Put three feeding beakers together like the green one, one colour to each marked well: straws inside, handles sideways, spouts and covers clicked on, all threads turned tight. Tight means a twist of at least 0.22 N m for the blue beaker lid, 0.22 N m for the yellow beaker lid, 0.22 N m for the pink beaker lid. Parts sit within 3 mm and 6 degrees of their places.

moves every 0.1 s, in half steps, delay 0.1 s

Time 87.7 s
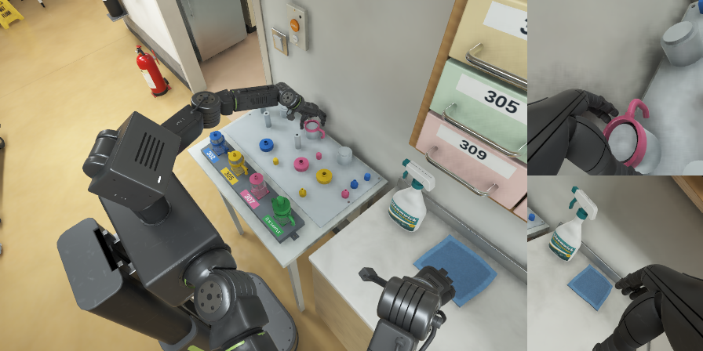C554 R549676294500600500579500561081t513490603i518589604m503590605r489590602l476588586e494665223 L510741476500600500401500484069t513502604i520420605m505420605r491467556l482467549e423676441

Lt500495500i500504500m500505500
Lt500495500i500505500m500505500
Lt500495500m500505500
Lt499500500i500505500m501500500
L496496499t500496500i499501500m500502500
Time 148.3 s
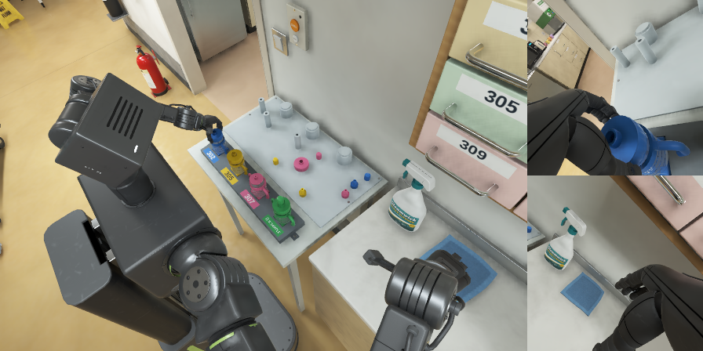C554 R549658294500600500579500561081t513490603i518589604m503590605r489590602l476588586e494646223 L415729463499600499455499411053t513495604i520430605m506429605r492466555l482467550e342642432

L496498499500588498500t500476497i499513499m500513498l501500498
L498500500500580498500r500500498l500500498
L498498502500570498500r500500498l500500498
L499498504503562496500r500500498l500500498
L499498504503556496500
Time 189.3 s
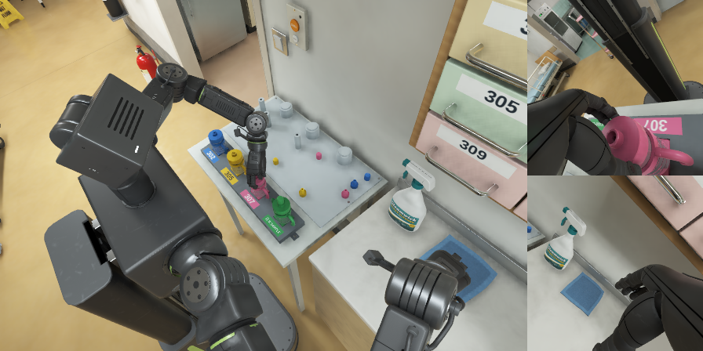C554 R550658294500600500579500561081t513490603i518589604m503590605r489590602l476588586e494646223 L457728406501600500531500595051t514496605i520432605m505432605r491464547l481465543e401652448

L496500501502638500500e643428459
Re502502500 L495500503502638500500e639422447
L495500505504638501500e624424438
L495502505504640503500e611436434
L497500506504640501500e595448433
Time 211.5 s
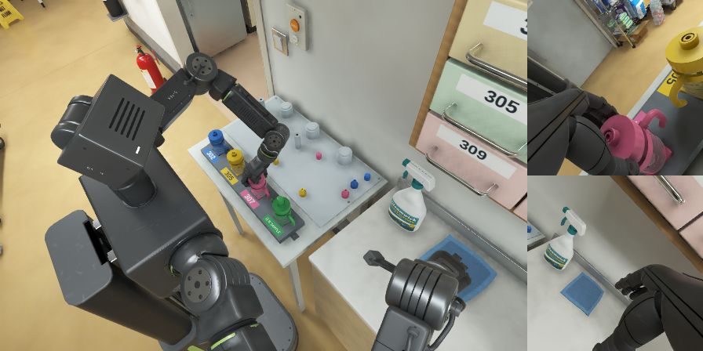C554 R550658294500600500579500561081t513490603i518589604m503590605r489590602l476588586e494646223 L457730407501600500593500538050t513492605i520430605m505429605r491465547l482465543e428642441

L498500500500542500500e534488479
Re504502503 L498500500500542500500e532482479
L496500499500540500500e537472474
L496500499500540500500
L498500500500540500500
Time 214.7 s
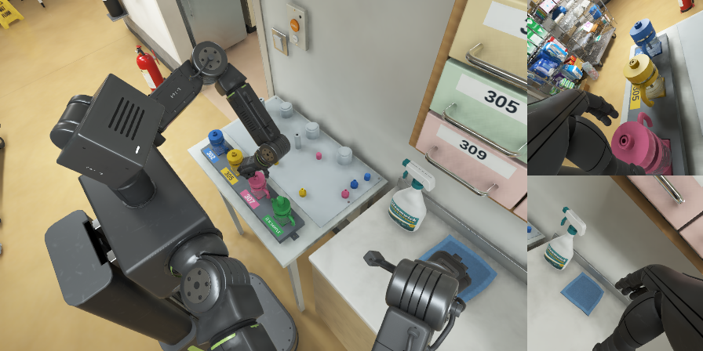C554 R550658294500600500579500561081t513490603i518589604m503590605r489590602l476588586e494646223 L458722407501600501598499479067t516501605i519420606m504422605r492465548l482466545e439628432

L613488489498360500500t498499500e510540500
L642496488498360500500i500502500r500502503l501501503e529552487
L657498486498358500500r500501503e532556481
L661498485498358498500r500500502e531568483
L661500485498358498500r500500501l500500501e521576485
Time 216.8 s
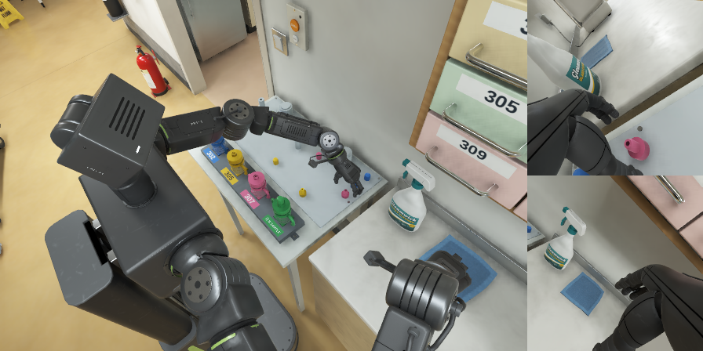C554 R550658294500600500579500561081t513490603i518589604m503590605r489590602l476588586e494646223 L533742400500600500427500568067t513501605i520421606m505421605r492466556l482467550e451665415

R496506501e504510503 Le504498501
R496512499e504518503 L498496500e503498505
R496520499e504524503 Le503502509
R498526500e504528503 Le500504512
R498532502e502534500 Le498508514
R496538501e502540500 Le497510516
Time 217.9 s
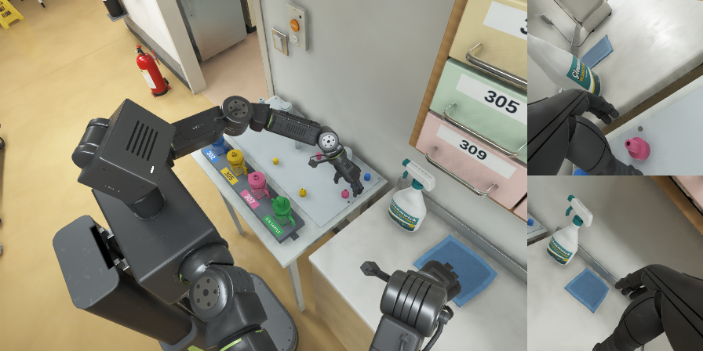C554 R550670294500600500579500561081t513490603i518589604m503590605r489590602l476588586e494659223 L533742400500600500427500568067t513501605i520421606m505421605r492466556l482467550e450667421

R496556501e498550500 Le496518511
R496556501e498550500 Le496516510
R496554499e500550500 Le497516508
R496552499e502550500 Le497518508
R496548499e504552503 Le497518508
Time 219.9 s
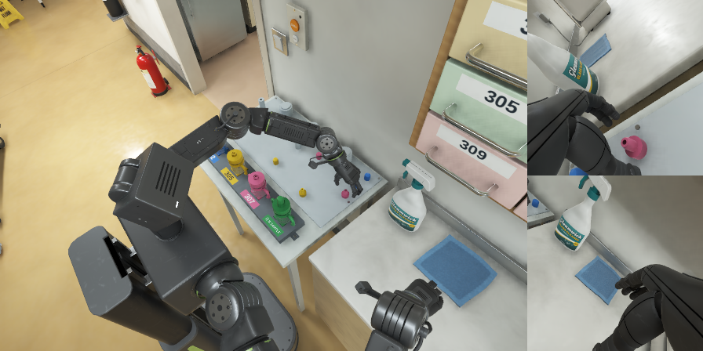C554 R549695294500600500579500561081t513490603i518589604m503590605r489590602l476588586e494684223 L533744400500600500427500568058t512497605i520425606m505426605r492466556l482467550e447676425

L496524499t500496500i500504500m500505500
L496528499t500496500i500504500m500505500
L496532499t500496500i500504500m500505500
L498526502t500496500i500505500m500505500
L498518502t500496500i500504500m500505500
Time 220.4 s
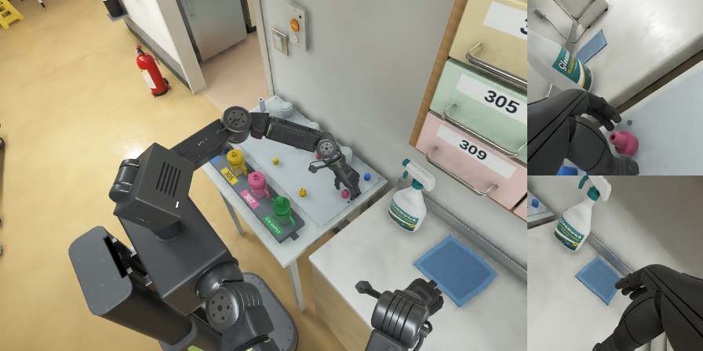C554 R550695294500600500579500561081t513490603i518589604m503590605r489590602l476588586e494684223 L533750400500600500427500568046t512491605i520431606m505434605r492466556l482467550e447681425

Lt500496500i500505500m500505500
L498502500502500500500t500496500i500505500m500505500
Lt500496500i500506500m500505500
Lt500496500i500506500m500505500
Lt500495500i500506500m500505500
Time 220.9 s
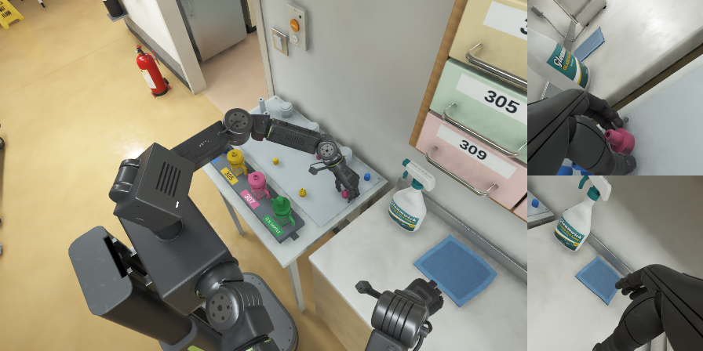C554 R550695294500600500579500561081t513490603i518589604m503590605r489590602l476588586e494684223 L533751400500600500427500568032t512485605i520439606m505441605r492466556l482467550e448682425

Lt500495500i500506500m500505500
Lt500495500i500506500m500505500
Lt500495500i500506500m500506500
Lt500500499m500501500
Lt501494499i500502499m500502499r500500499l500500499
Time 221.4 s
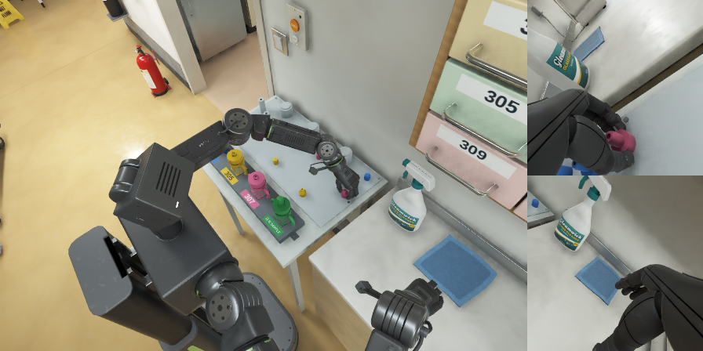C554 R550695294500600500579500561081t513490603i518589604m503590605r489590602l476588586e494684223 L533751400500600501427500568021t512481605i520447606m505447606r492466556l482467550e448682425

Lt501488497i499503498m500504497r500500498l500500498
L496496501t501485497i499505498m500505497r500500497l501500498
L494486501l501500498
L482470501i499507498m500506498r500500498l501500498
L455446504r500500498
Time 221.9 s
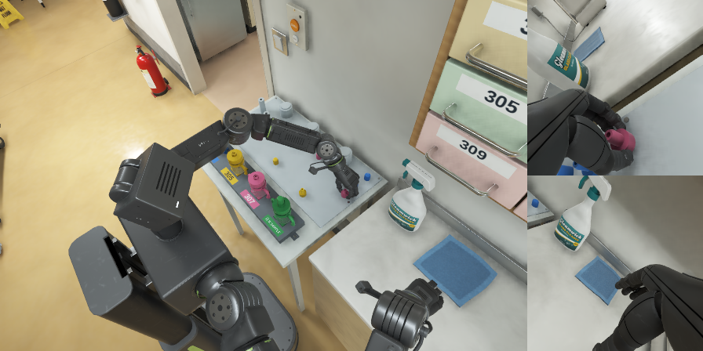C554 R550695294500600500579500561081t513490603i518589604m503590605r489590602l476588586e494684223 L533750400500600501427500568020t512479604i520446606m505447605r492466553l483467548e448682425

L419426509r500500498l500500498
L384410513e405404569
L358404514r500500498l500500498e381396569
L341402514e366398560
L338402513498500502500e351412552
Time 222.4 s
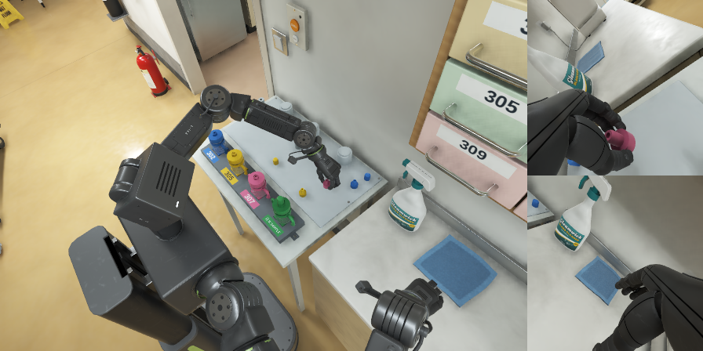C554 R549695294500600500579500561081t513490603i518589604m503590605r489590602l476588586e494684223 L514735402501600501427500568020t512480604i520447605m505447605r492467550l482467545e434667436

L336402513r500499498l500499498e343428540
L338408513e336448531
L338418513e332470522
L338436513e329506518
L340460513t502488497r499499499l500499499e328538511
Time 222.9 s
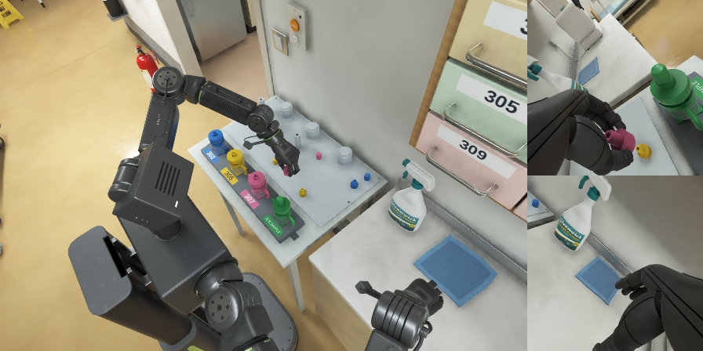C554 R549695294500600501579500561081t513490603i518589604m503590605r489590602l476588586e494684223 L482717405501600501426500568020t512480604i520447605m505447605r492466548l482466543e402652444

L354480512e343564504
L387494511e379564498
L424498507
hold
hold
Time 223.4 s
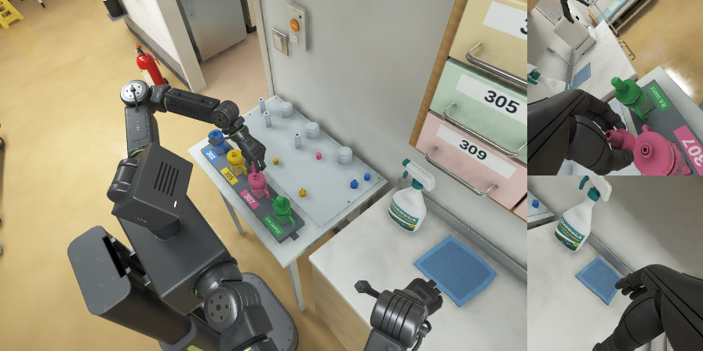C554 R549694294500600500579500561081t513490603i518589604m503590605r489590602l476588586e494684223 L458713407501600500426501568020t513480604i520447605m505447605r491465547l482465542e372662445

hold
L496500499
hold
hold
L498514500
L500532498
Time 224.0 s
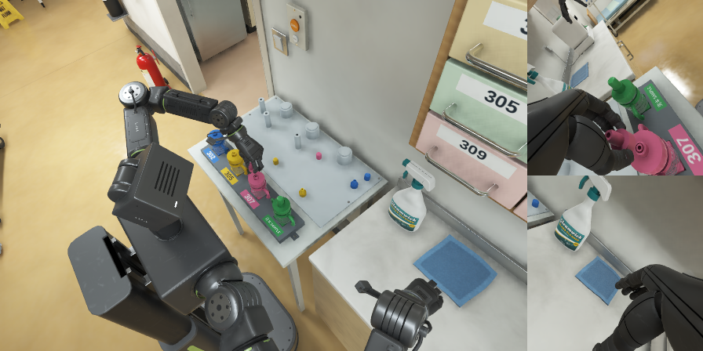C554 R549695294500600500579500561081t513490603i518589604m503590605r489590602l476588586e494684223 L457713408500600500427500568020t513480604i520447605m505447605r491465547l482465542e370663445

L500548498
L498554498
L498548498
L498536498
L498522500t500488497r500499500
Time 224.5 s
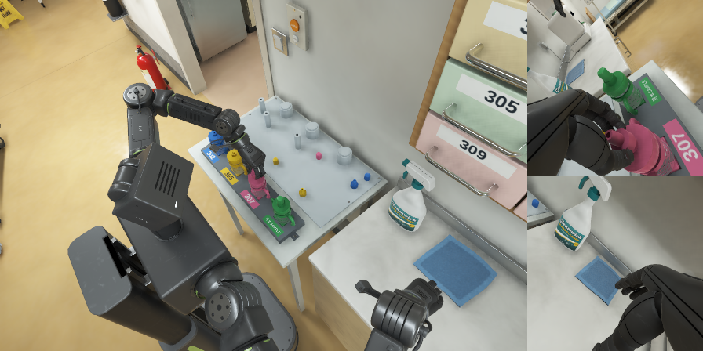C554 R549695294500600500579500561081t513490603i518589604m503590605r489590602l476588586e494684223 L457722407500600500427500568020t513480604i520447605m505447605r491465547l482465542e372665446

L498514500e504516503
hold
hold
hold
hold
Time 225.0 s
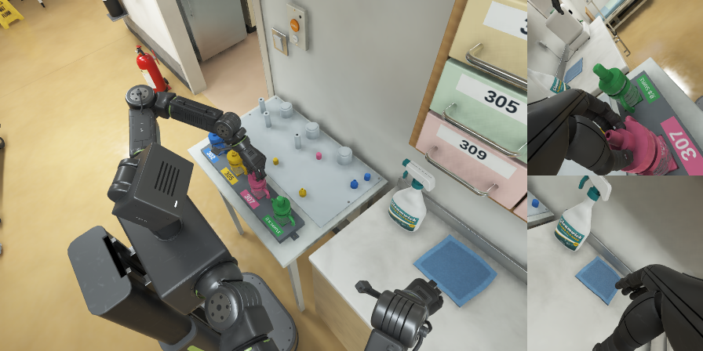C554 R549695294500600500579500561081t513490603i518589604m503590605r489590602l476588586e494684223 L457725407500600500427500568020t512479604i520447605m505447605r491464547l482465542e372668447

Lt501489498i499506498m500505498
L498500500500498500500t500496499i500502499m500502499
Lt500501500i500499500m500499500
L496498499500500500500t500501500
L496484499t500502500i500498500m500498500
L498466500t500502500i500498500m500498500
L500436500t500504500i500495500m500495500
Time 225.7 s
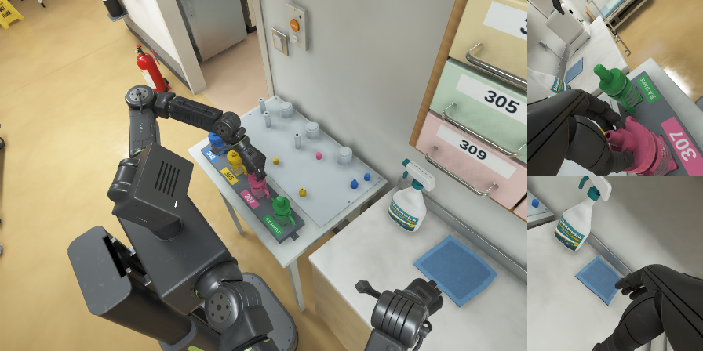C554 R549695294500600500579500561081t513490603i518589604m503590605r489590602l476588586e494684223 L457724407500600500426500568024t512482604i520445605m505445606r491464547l482465542e372668446

L506412499t500509500i500489500m500488500r500501504l500500502
L527420498t500513500i500485500m500484500r500501503l501502503
L552448495i500487500m500486500r500502506l501502505e556458503
L580490493t500505500r500501504l500501503e590460507
L601528493r500501504l500500502e612470507
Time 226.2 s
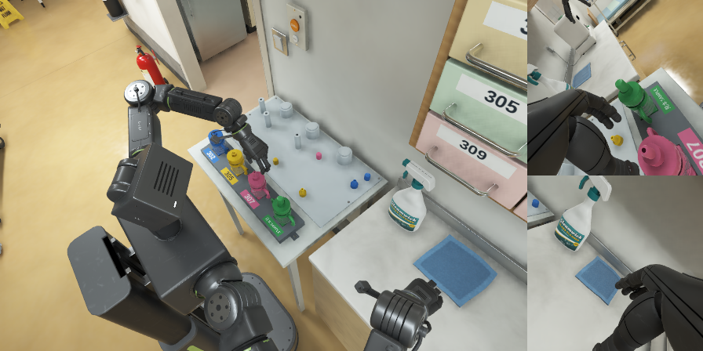C554 R549695294500600500579500561081t513490603i518589604m503590605r489590602l476588586e494684223 L462710407500600500427500568053t512494605i520429606m505428606r491466552l482467546e375663446

L611574492l500500501e627492507
L615612491r500500502l500500501
L613636491l500500501
L607642492l500500501
L585618492l500500501e606554488
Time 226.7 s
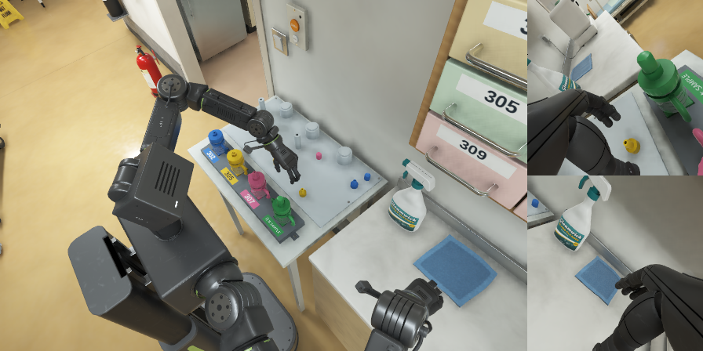C554 R550695294500600500579500561081t513490603i518589604m503590605r489590602l476588586e494684223 L485728405498600500427499568055t512495605i520427605m505427606r492466555l482467548e401662447

L560584494l501500501
L531548497
Ll501500501
Ll500500501
hold
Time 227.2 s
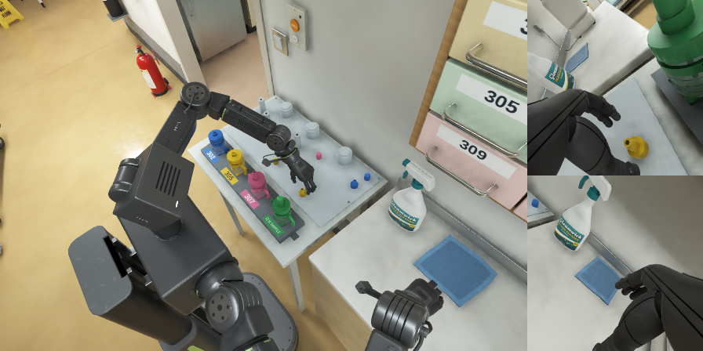C554 R549695294500600500579500561081t513490603i518589604m503590605r489590602l476588586e494684223 L495742404499600500427500568055t512495605i520427605m505427606r492466556l482467550e415670445

hold
hold
L498522498t500495500i499505500m500505500
L498542498
L498552498m500505500
L498548498t500496500i500505500m500505500
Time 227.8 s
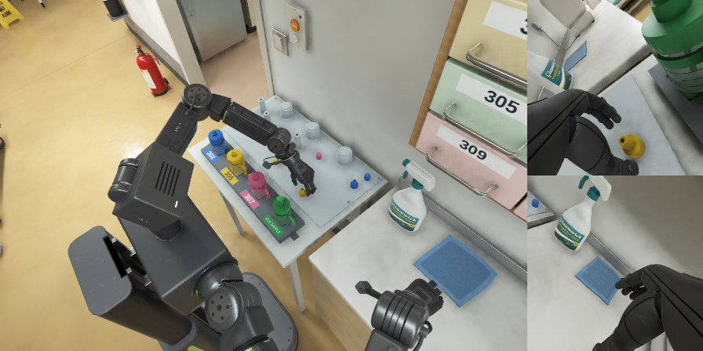C554 R549695294500600500579500561081t513490603i518589604m503590605r489590602l476588586e494684223 L496746404500600500427500568047t512491605i520431606m505431606r492466556l482467550e416671445

L498532500t500496500i500505500m500505500
L498518500t500496500i500505500m500506500
Lt500496500i500505500m500506500
Lt500496500i500506500m500506500
Lt500496500i500506500m500506500
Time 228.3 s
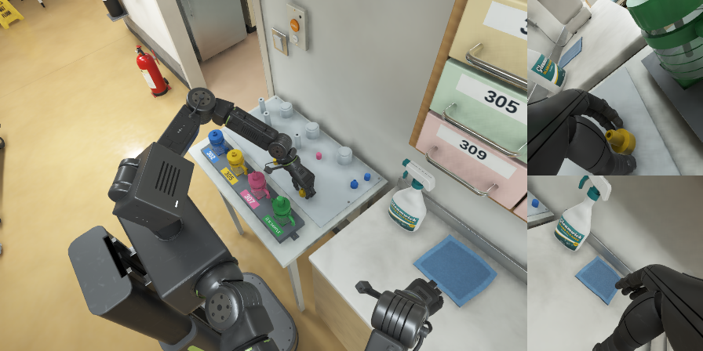C554 R549695294500600500579500561081t513490603i518589604m503590605r489590602l476588586e494684223 L496751404500600500427500568034t512486605i520438606m505439606r492466556l482467550e418675445

Lt500496500i500506500m500506500
Lt500495500i500506500m500506500
Lt500495500i500506500m500506500
Lt500495500i500506500m500506500
Lt500497499i500502499m500502499
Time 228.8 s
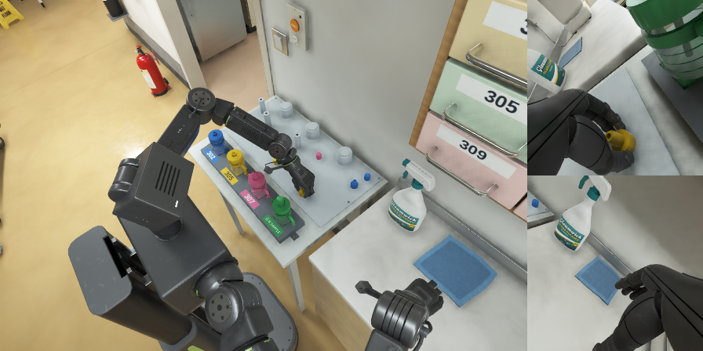C554 R550695294500600500579500561081t513490603i518589604m503590605r489590602l476588586e494684223 L496751404500600500427500568022t512481605i520446606m505447606r492466556l482467550e418675445

Lt501491498i500503499m500503498r500500499l500500499
Lt501486497i499505498m500504497r500500497l500500498
Lt501486497i499506498m500505497l501500498
L496496499t501486497i499508498m500507498l501500498
L496488501m500507498r500500498l501499498
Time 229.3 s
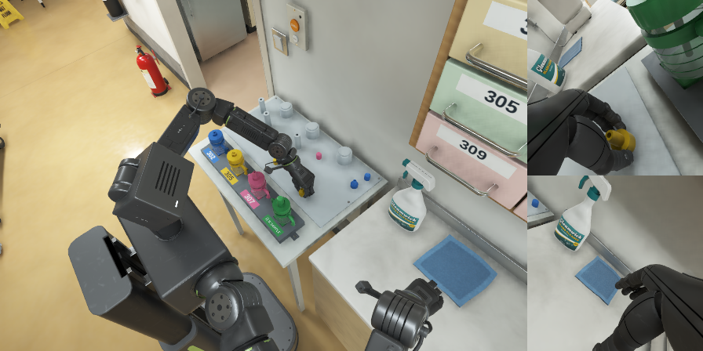C554 R550695294500600500579500561081t513490603i518589604m503590605r489590602l476588586e494684223 L496751404500600500427500568020t512480605i520447606m505447605r492466553l482467548e418675445

L485472508r500500498
L458448521r500500498l500500498e449468514
L423426538e407460521
L387412556t502486497r500500498l500500498e362462523
L363404568e331474516
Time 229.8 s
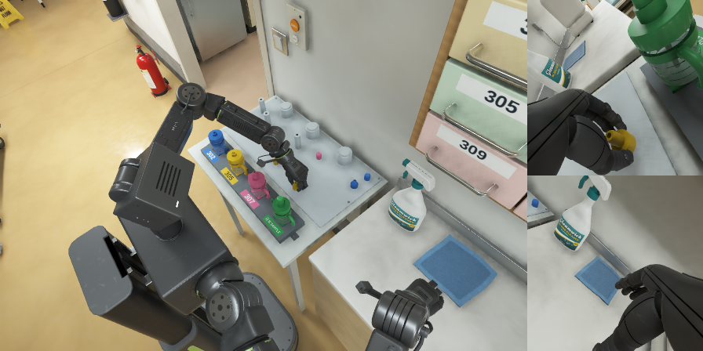C554 R550695294500600501579500561081t513490603i518589604m503590605r489590602l476588586e494684223 L489743408500600500426500568019t512480605i521447606m505448606r492466551l482467546e411671447

L351402574e315490503
L347402575r500499498l500499498e312504486
L347402575e314520470
L347408577e329534457
L349418576
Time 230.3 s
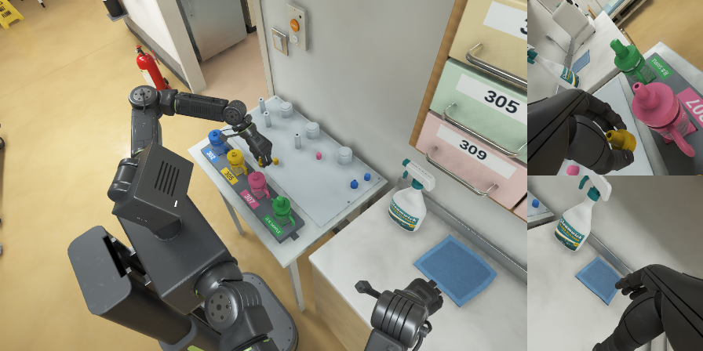C554 R549695294500600500579500561081t513490603i518589604m503590605r489590602l476588586e494684223 L459723423501600500426500567019t513480605i521447606m505448606r492466548l482465543e374669447

L361438568
L392460553r500499499
L427480534
L460492520
hold
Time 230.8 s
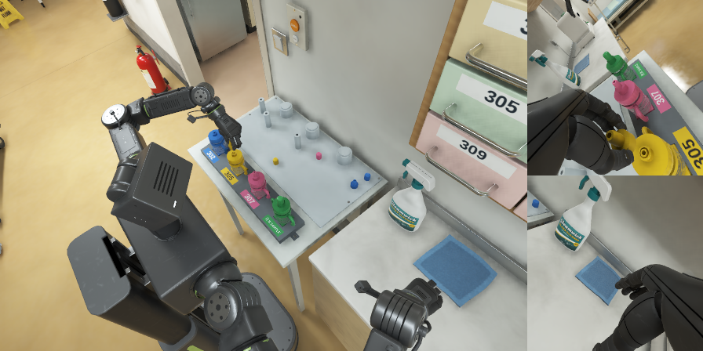C554 R549694294500600500579500561081t513490603i518589604m503590605r489590602l476588586e494683223 L437713435501600500426500568019t513480605i521447606m505448606r492465547l482465543e350677438

hold
hold
hold
L500518498
L503536496
L503550494
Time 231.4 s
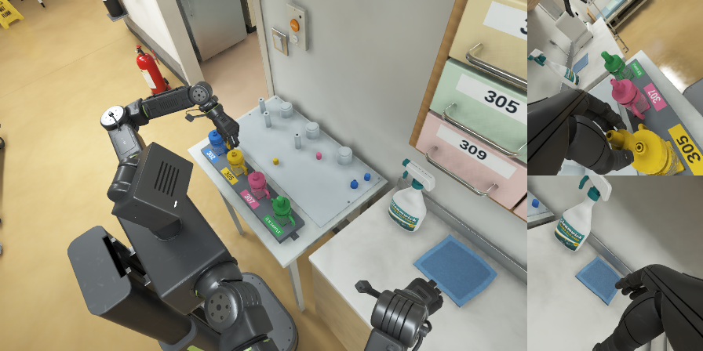C554 R549695294500600500579500561081t513490603i518589604m503590605r489590602l476588586e494683223 L435714436500600500426500568019t513480605i521447606m505448606r492465547l482465543e349678437

L503552494
L501544496
L499532496
L498520498
L498512498
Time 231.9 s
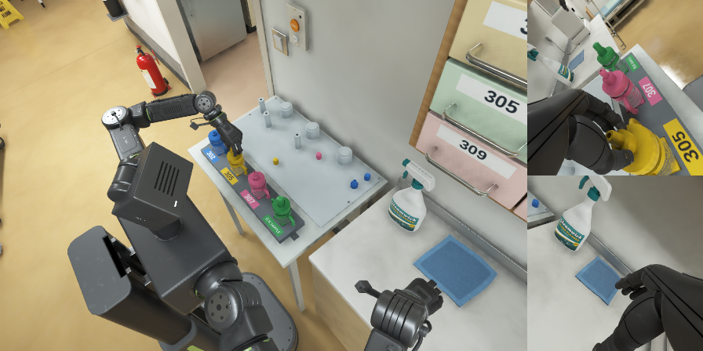C554 R549695294500600500579500561081t513490603i518589604m503590605r489590602l476588586e494684223 L436723435500600500427500568019t513480605i521447606m505448606r492465547l482465543e349679437

L500506500
hold
hold
Lt502489497i498506498m500504498r500499500
Lt501496499i499502499m500502499r500499500
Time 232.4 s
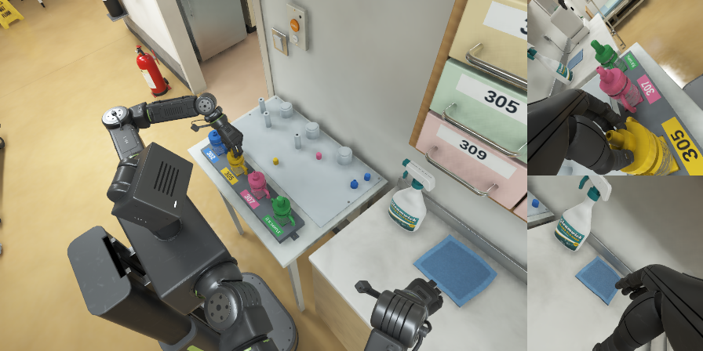C554 R549695294500600500579500561081t513490603i518589604m503590605r489590602l476588586e494683223 L436725435500600500426500568019t513480605i521447606m505448606r492465547l482465543e349679437

Lt500501500i500499500m500499500r500501500
L498498500i501499500m500498500r500501500
L498486500t500501500i500498500m500498500
L498466500t500502500i500497500m500497500
L500434498t500505500i500493500m500493500r500500501l500500501
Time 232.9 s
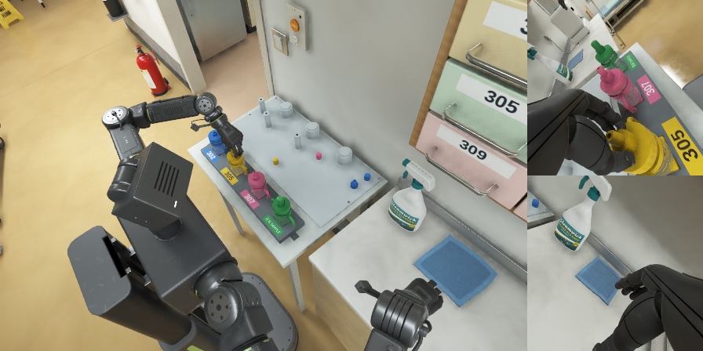C554 R549695294500600500579500561081t513490603i518589604m503590605r489590602l476588586e494683223 L436724435500600500427500568024t513482605i521445606m505446606r492465547l482465543e349679437

L505412495t500509500i500488500m500488500r500502502l501502502
L530420491500498500500t500513500i500485500m500484500r500501505l500501504
L560444484i499488500m500487500r500501503l500501503
L591472477500496500500t500504500r500500503e577450537
L610488472500494500500r500499503l500500503e595442538
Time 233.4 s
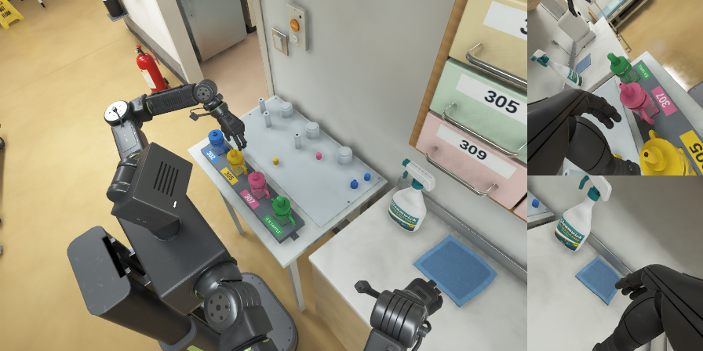C554 R549694294500600500579500561081t513490603i518589604m503590605r489590602l476588586e494683223 L442710433500600500426500567054t513495605i520429606m505428606r492466551l482467546e353675439

L623496470500494498500
L625498468500492498500r500500503l501500503
L627500469l500500501
L627500467500494498500l500500501
L629500467500494498500e627462507
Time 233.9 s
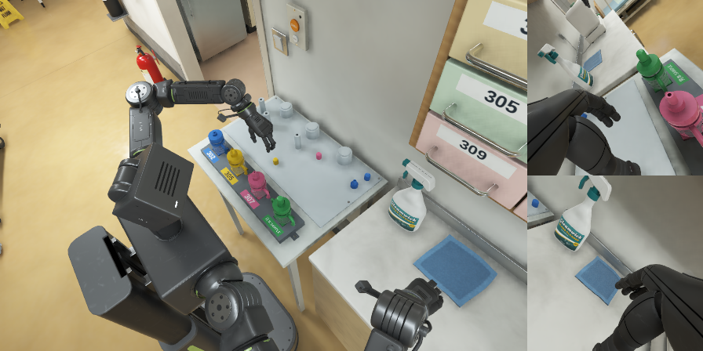C554 R549695294500600500579500561081t513490603i518589604m503590605r489590602l476588586e494684223 L467709428499600500423499564054t513494605i520427606m505427606r492466555l482467549e375664447

L629500467500492498500e630464498
L629500469
L629502469501492496500
L627500469501494496500
L627504469500492498500
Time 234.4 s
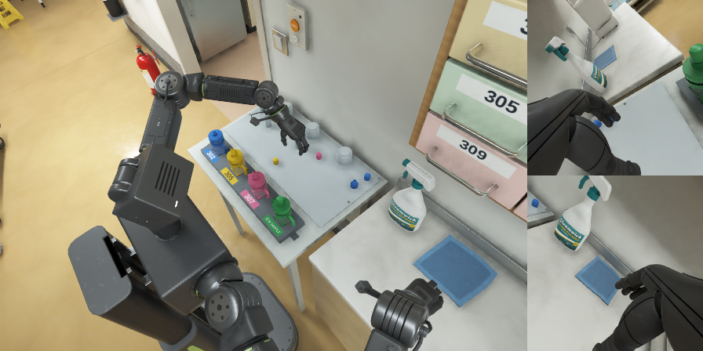C554 R549695294500600500579500561081t513490603i518589604m503590605r489590602l476588586e494684223 L494709421499600500420499561054t513494605i520427606m505427606r492466555l482467550e401658446

L627518469500494498500e626506461
L629540469500494498500e628520453
L629578469501494496500e631544447
L629612469501492496500
L627636471
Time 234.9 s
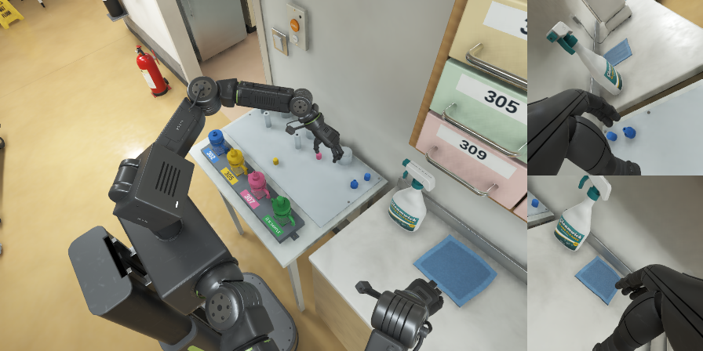C554 R550695294500600500579500561081t513490603i518589604m503590605r489590602l476588586e494684223 L520717415499600499418499557054t513494605i520427606m505427606r492466555l482467550e427660438

L618642471502494498500
L593618477502494498500
L564586482
L534548492
hold
